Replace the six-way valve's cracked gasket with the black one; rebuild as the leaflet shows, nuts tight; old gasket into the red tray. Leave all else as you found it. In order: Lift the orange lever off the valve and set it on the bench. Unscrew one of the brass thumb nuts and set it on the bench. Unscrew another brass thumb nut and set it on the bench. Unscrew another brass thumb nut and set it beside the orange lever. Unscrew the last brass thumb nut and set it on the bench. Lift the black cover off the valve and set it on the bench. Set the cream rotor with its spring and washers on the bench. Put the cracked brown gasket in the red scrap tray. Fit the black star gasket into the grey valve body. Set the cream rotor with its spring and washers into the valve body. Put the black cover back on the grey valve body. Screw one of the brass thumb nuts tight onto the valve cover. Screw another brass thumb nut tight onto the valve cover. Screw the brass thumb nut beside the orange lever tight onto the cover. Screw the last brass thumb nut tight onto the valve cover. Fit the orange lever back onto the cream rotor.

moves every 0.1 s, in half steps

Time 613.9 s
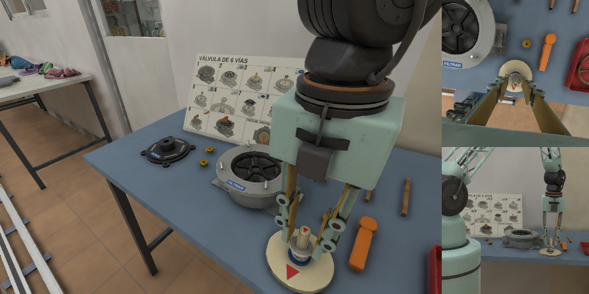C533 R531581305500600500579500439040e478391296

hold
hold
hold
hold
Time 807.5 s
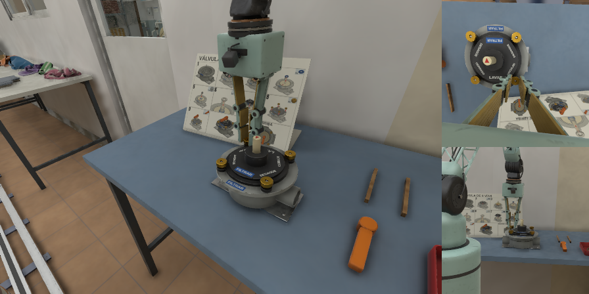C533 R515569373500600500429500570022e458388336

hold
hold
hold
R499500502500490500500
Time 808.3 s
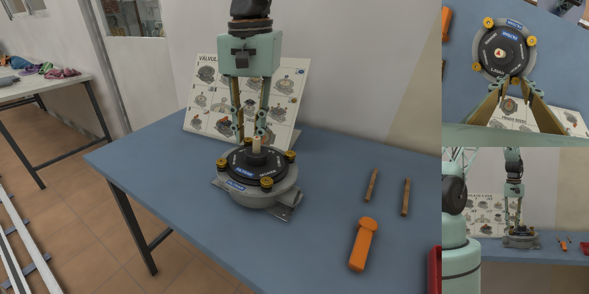C533 R515569373500600500406500535035e458388336

R500500500500420500500
R500500500500420500500
R500500500500422500500
R500500500500422500500
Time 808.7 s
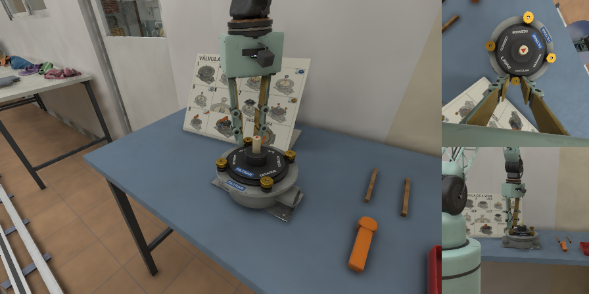C533 R515569373500600500403500475035e458388336

R500500500500420500500
R500500500500420500500
R500500500500420500500
R500500500500420500500
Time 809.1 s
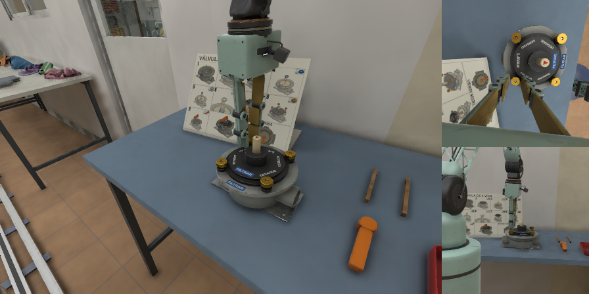C533 R515569373500600500435500424035e458388336

R500500500500420500500
R500500500500422500500
R500500500500422500500
R500500500500420500500
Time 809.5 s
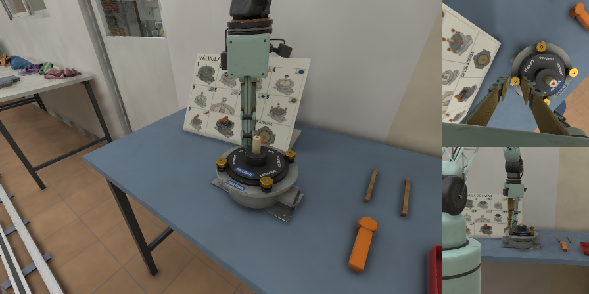C533 R515569373500600500490500400035e458388336

R500500500500420500500
R500500500500420500500
R500500500500420500500
R501500498500420500500
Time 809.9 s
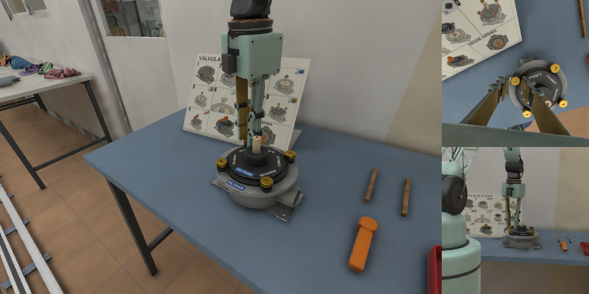C533 R515569373500600500550500413035e458388336

R501500498500422500500
R500500500498422499500
R500500500498420499500
R499500502500420500500
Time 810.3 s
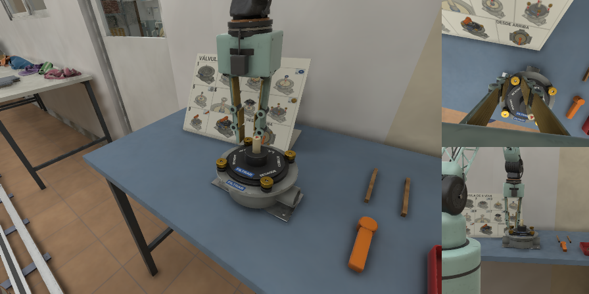C533 R515569373500600500590500457035e458388336

R500500500500420500500
R500500500500420500500
R500500500500422500500
R500500500500422500500
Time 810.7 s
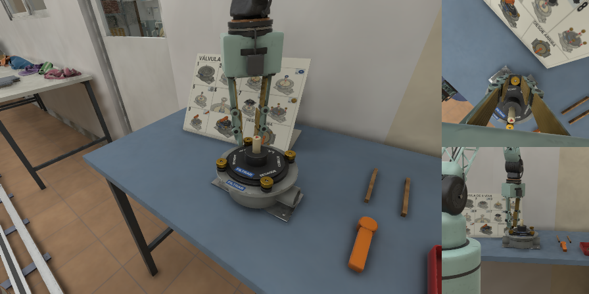C533 R515569373500600500599500517035e458388336

R500500500500420500500
R500500500500420500500
R500500500500432500500
R500500500500452500477
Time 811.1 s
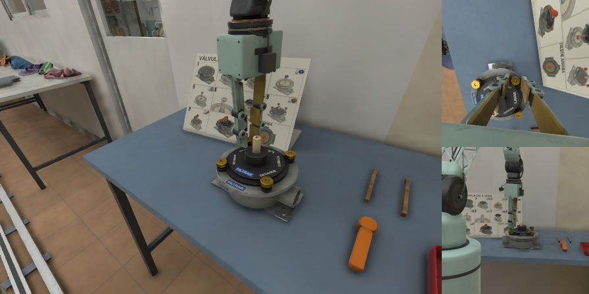C533 R515569373500600500575500566035e458388336

R500500500500474500500
R500500500500490500500
hold
hold
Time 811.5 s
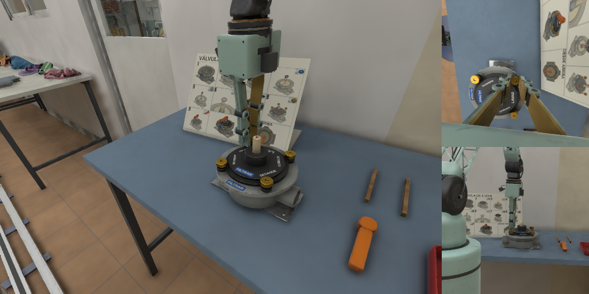C533 R515569373500600500570500572022e458388336

hold
hold
R500500500500510500500
R500500500500522500500
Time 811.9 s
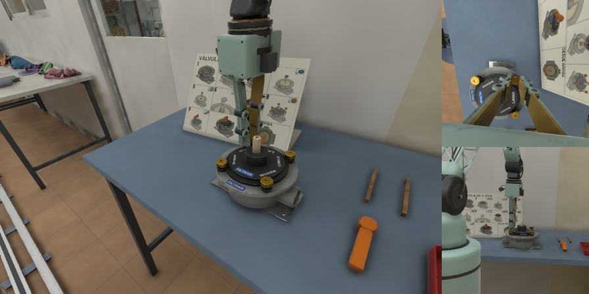C533 R515569373500600500574500568022e458388336

R500500500500542500500
R500500500500564500500
R500500500500576500500
R500500500500580500500
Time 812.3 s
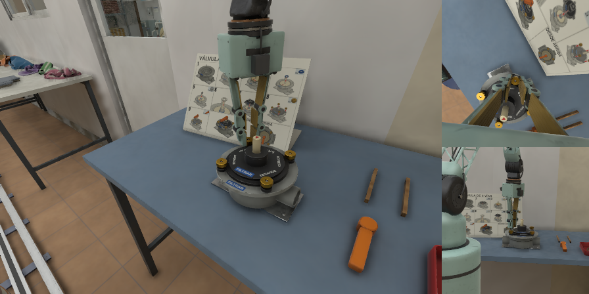C533 R515569373500600500597500525022e458388336

R500500500500580500500
R500500500500580500500
R500500500500580500500
R500500500500582500500
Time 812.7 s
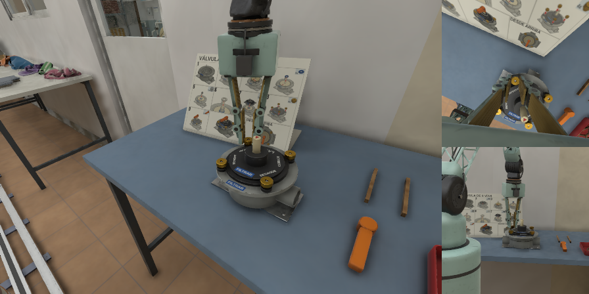C533 R514569373500600500593500464022e458388336

R500500500500580500500
R500500500500580500500
R500500500500582500500
R500500500500580500500
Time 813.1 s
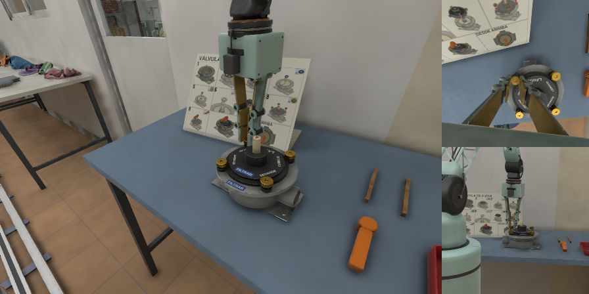C533 R514569373500600500555500416022e458388336

R500500500500580500500
R500500500500580500500
R500500500500580500500
R501500498500580500500
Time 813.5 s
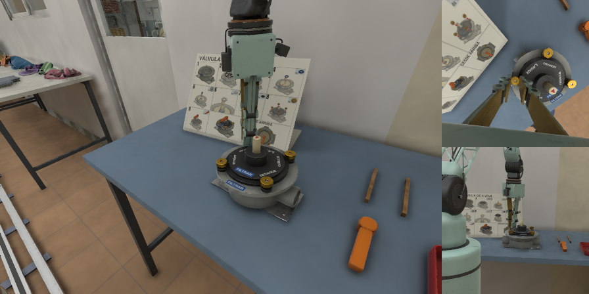C533 R514569373500600500496500400022e458388336

R501500498500580500500
R501500498500582500500
R500500500500580500500
R501500498500580500500
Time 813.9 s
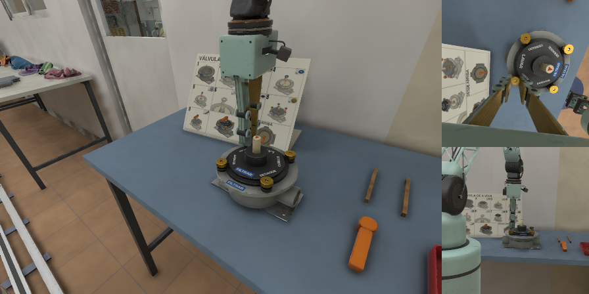C533 R514569373500600500439500421022e458388336

R501500498500580500500
R501500498500580500500
R501500498500582500500
R501500498500582500500
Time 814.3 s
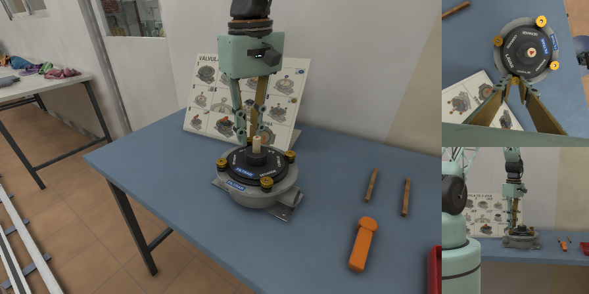C533 R514570373500600500404500471022e458388336

R501500498500580500500
R501500498500574500500
R501500498500556500500
R500500500498538499500
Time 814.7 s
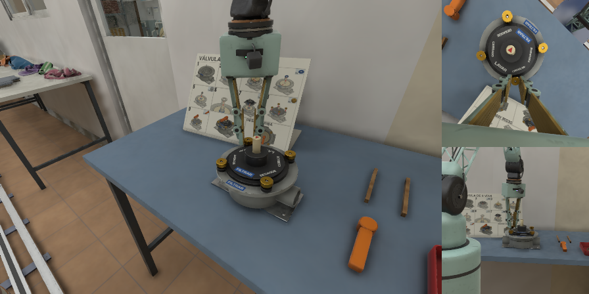C533 R514570373500600500401500517023e458388336

R500500500498522499500
hold
hold
R500500500502502501516
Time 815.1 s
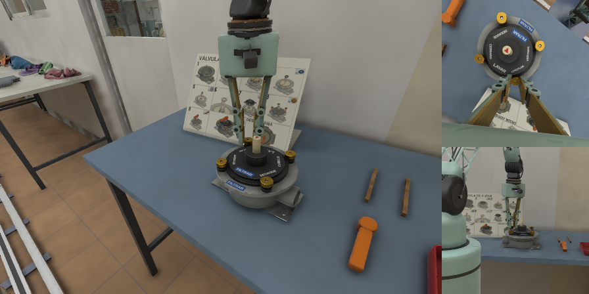C533 R514570373500600500402500522023e458388336

hold
R500500500500502500500
hold
hold
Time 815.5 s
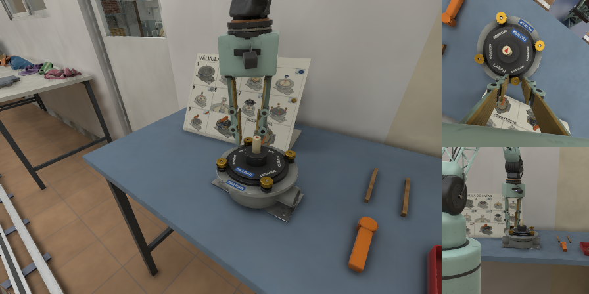C533 R514570373500600500403500523039e458388336

hold
R500498500
R500490500
R500478500
R500462500
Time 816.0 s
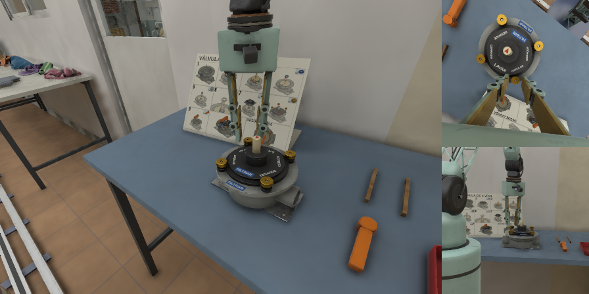C533 R514566373500600500403500523039e457386335

R500448500
R500434500
R500428500500500500513
R501436498
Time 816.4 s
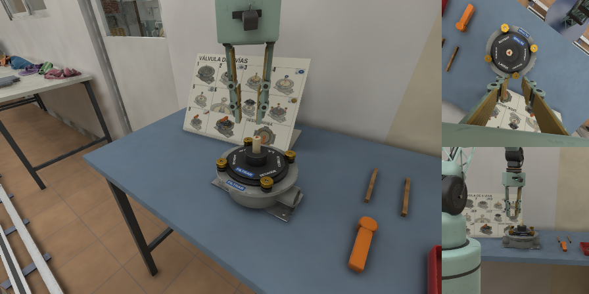C533 R514552373501600500403501523039e450379331

R505452494500494500500
R517472484499480502500
R528486472500464500500
R538504461500448500500
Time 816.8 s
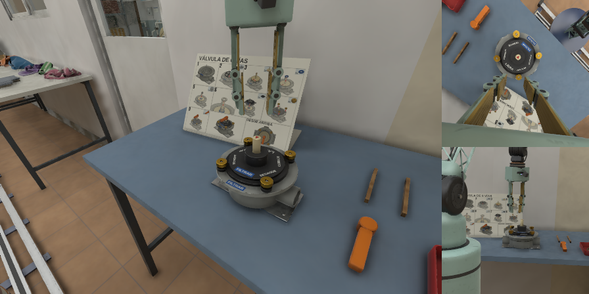C533 R519546368501600501400501503052e447376326

R542512454501438498500
R545520451501434498500
R545522451499434497500
R546526454500434496500
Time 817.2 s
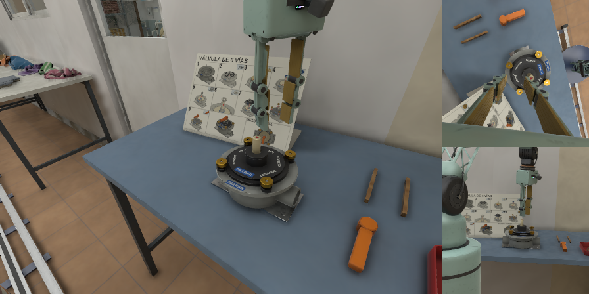C533 R529550358501600502411502454052e455379321

R544528453500434496500
R545526451500434496500
R544526453501434494500
R544528453499434493500
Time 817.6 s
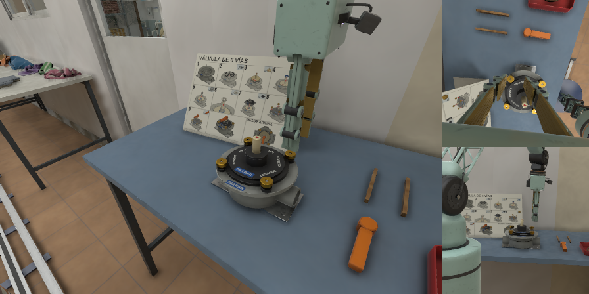C533 R539557348502600504445504417052e463383316

R544526453499434493500
R544526453498434495500
R545526451498434495500
R544528453499434493500
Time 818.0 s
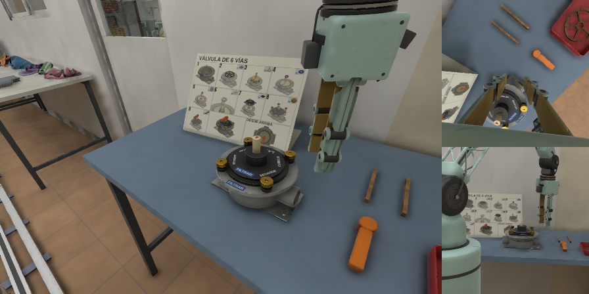C533 R549562338502600506492506400052e471388310

R545528451497434492500
R544528453497436492500
R544528453497436492500
R544530453497434492500
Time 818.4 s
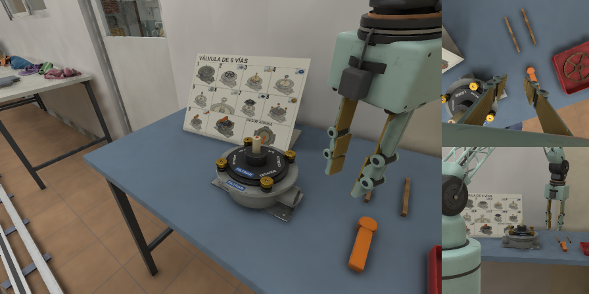C533 R559569327504600506541504409052e479394305

R544532455497434492500
R540536458497438492500
R532538465499450493500
R523538473498466495500
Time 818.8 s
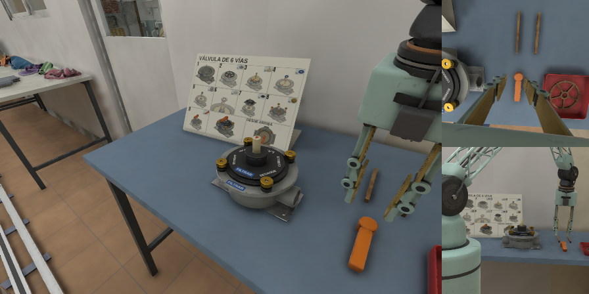C533 R567577319504600508575502434052e487401299

R515530485498482495500
R506518497
hold
hold
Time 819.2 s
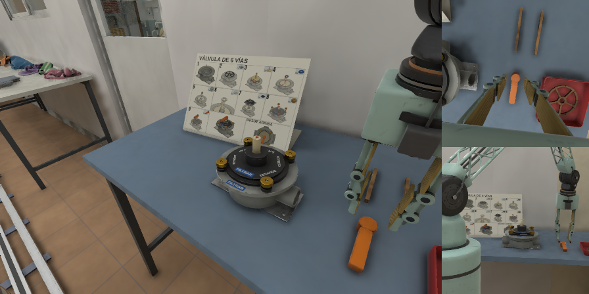C533 R568580318506600508579500438052e490404298

hold
R500500500
hold
R500510500
R504522502
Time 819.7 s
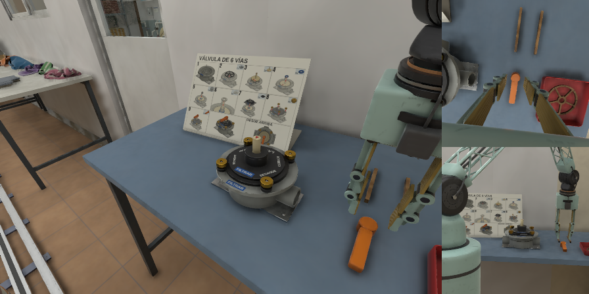C533 R568581318506600508579500438052e490405298

R505538503
R503546504
R501546503
R501536503
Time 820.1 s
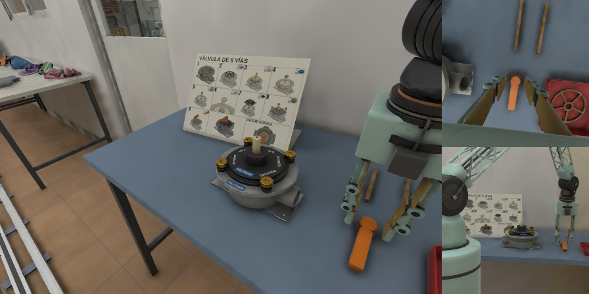C533 R569590318506600507578500438052e495411300

R502518501
R500508500
hold
R500500500500500500471
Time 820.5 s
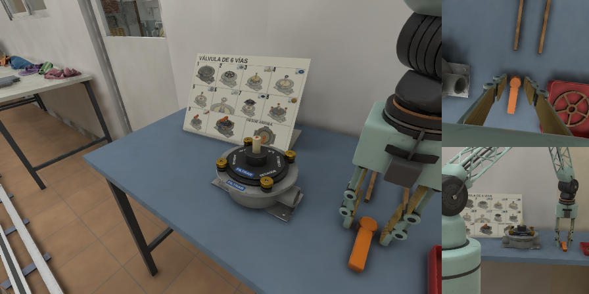C533 R569593318506600508579500438052e496412300

hold
hold
hold
hold
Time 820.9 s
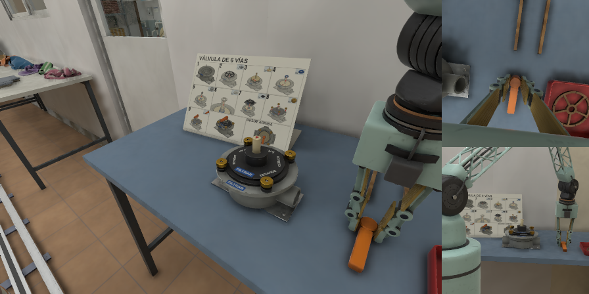C533 R569593318506600508579500438031e496413300

hold
hold
hold
R497488501500500500490
R493472505
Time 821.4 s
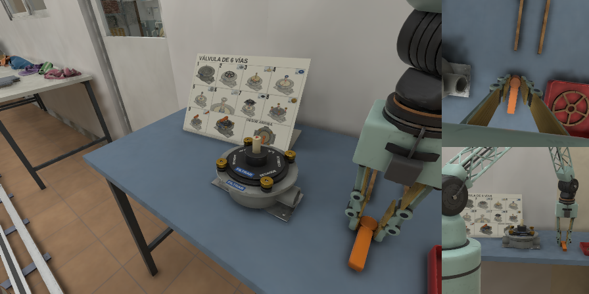C533 R569591319506600508579500438031e495412300

R479452514499500502500
R462440525
R446434535496500503500
R435434543495500504500
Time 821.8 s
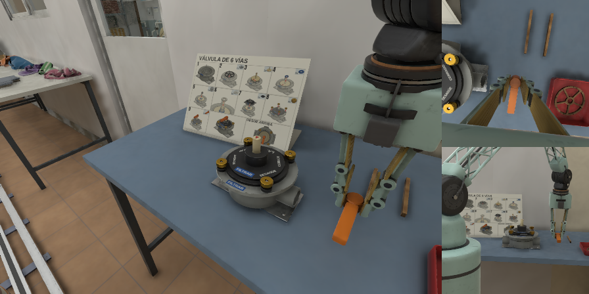C533 R559578325506600506578499438030e486401303

R428440548496500507500
R426442547496500507500
R428442548496500507500
R427442550
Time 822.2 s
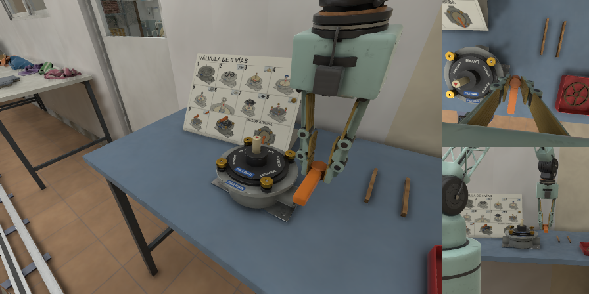C533 R543565335504600503578499438030e472389309

R425442549496500507500
R425444549
R424446551498498508500
R425448549498498508500
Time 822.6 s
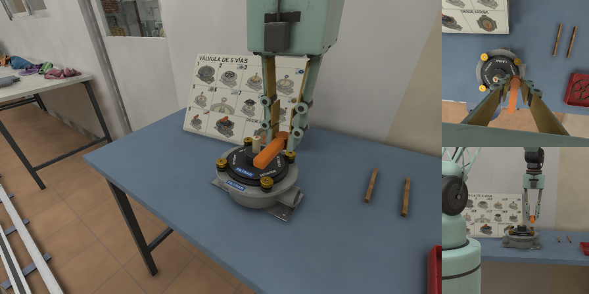C533 R527553346502600501579499438030e457378314

R435462543
R448480536497500505500
R467502524
R485512512
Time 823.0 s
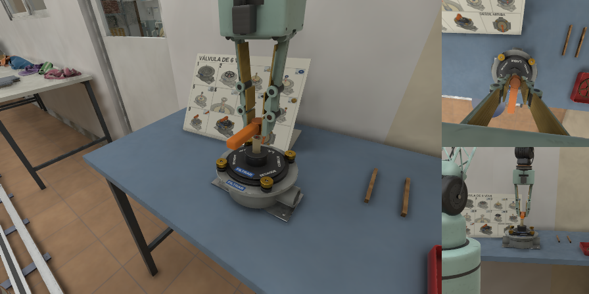C533 R517550352501600499579499438030e449374318

R496512503
hold
R500500500
hold
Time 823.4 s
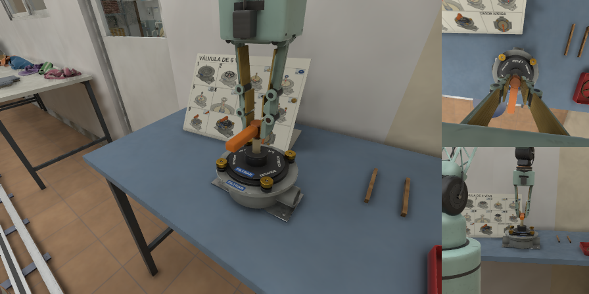C533 R517551352500600500579500438030e450375319

hold
hold
R500504500
R500508500
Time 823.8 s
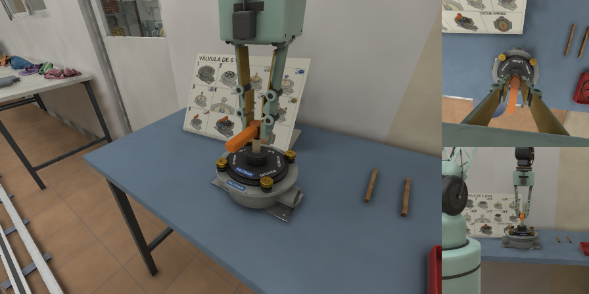C533 R517551352500600500579500438030e450375319

R500514500
R500518500
R500522500
R500522500
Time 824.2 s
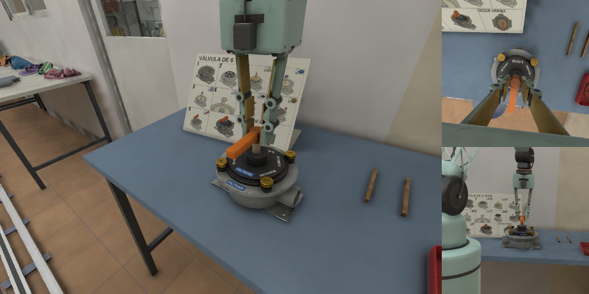C533 R517555352500600500579500438030e452377320

R498520499
R498516499
R500516500
R500518500
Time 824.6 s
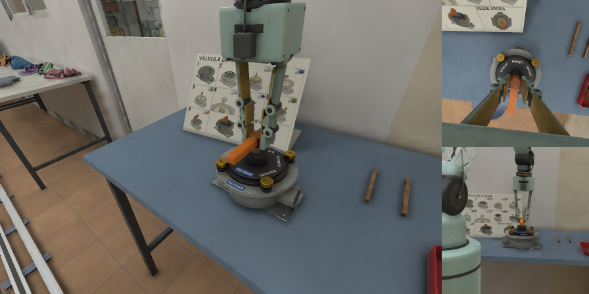C533 R517558352500600500579500438030e454379321

R500522500
R500526500500500500500
R500528500
hold
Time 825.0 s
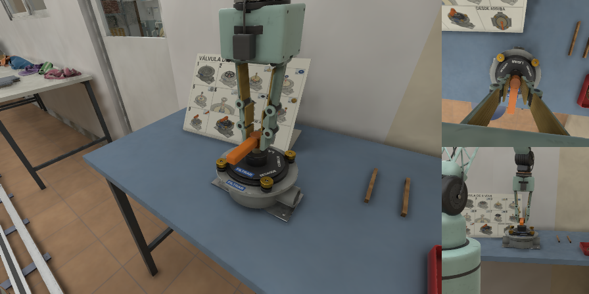C533 R517558352500600500579500438031e454379321

hold
hold
R498516499
R498510499
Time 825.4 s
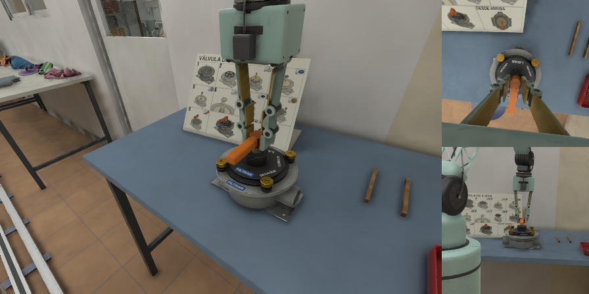C533 R517558352500600500579500438030e454379321

R498502499
R498496499
R498494499
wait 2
R500500500
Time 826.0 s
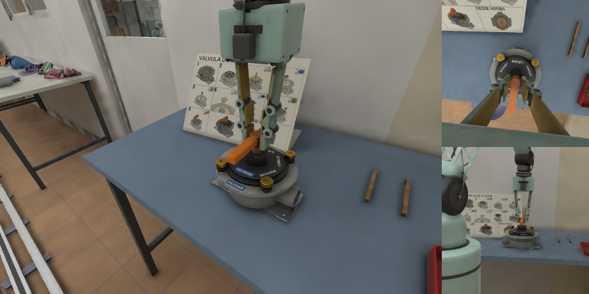C533 R517558352500600500579500438030e454378321

R500502500500500500521
hold
hold
hold
